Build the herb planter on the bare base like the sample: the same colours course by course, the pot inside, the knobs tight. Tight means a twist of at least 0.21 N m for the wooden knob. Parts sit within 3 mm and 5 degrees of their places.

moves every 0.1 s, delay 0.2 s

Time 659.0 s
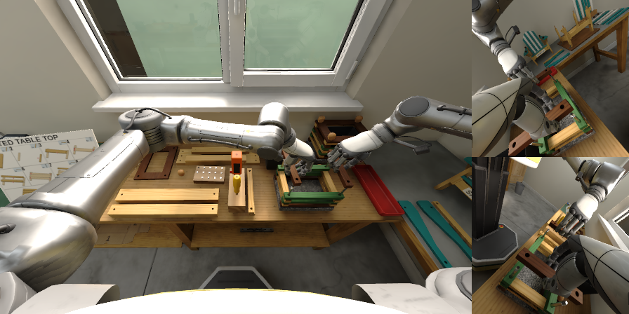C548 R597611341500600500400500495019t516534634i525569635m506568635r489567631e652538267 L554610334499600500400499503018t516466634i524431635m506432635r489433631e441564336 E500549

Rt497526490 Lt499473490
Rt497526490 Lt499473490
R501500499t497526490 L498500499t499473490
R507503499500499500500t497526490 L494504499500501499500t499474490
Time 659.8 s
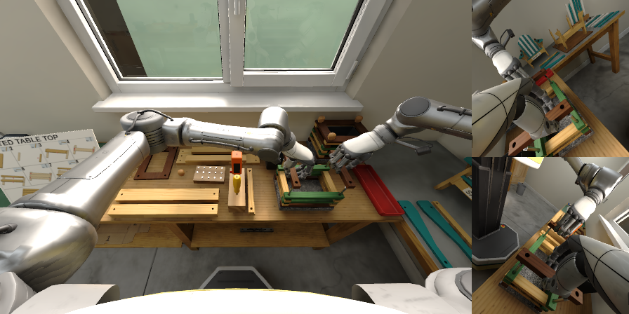C548 R601613341500600500400500493019t516534634i525569635m506568635r489567631e652539267 L552613334500600500400500507018t516466634i524431635m506432635r489433631e439565335 E500549

R499507498t497526490 L499506499t498473490
R499503499t497526490 Lt498473490
Rt497526490 Lt498473490
Rt497526490 Lt498474490
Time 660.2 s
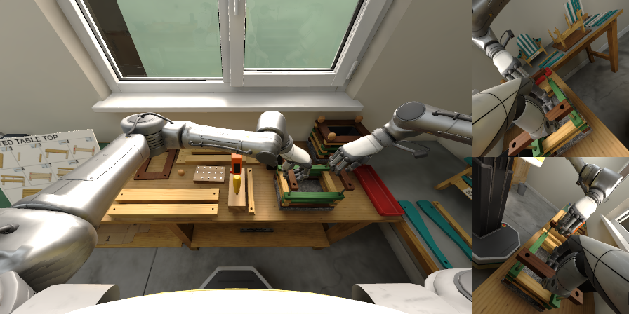C548 R601617341500600500400500493019t516534634i525569635m506568635r489567631e652540267 L552616334500600500400500507018t516466634i524431635m506432635r489433631e439567335 E500549

Rt497526490 Lt498474490
R498499499500499499500t497526490 L499500499501500501500t498473490
R496502498500499495500t497526490 L501502498501501505500t498473490
R495504498500499493500t497526490 L502504498500501507500t498473490
R497505499t496526490 L502505499500500505500t498473490
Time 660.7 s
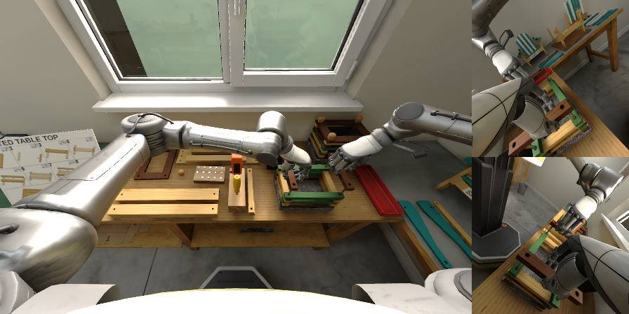C548 R601617341501600500400501492019t516534634i525569635m506568635r489567631e652541268 L552617334499600500400499507018t516466634i524431635m506432635r489433631e439567335 E500549

R498506499t497528490r500497499 L500506500500500502500t498473490
R498505501t497528489 L500504502t498473489i499514495m500507497
R498509502t497528489 L499508503500500498500t498473489
R500526501500500504500t497528490 L497525500500500495500t498472489
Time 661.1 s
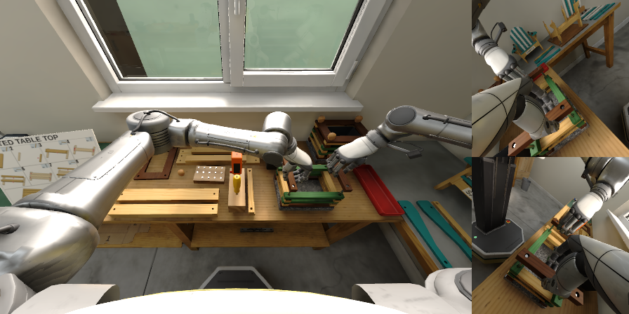C548 R601619341506600500401506492019t516533634i525568635m506567635r489566631e651542269 L552619334492600500401492508018t516467634i524432635m506432635r489433631e443565336 E500549

R501538499500500507500t497518494i499490497m500496498r500498499 L496539499500500493500t498481494i499509497m500504498r500502499
R501529498t499504499i500498500m500499500r500499500 L497530499500500494500t499496499i500502500m500501500r500501500
Rt500499500i500501500m500501500r500500499 L498510498t500501500i500499500m500500501r500499500
Rr500501500 Lm500499500
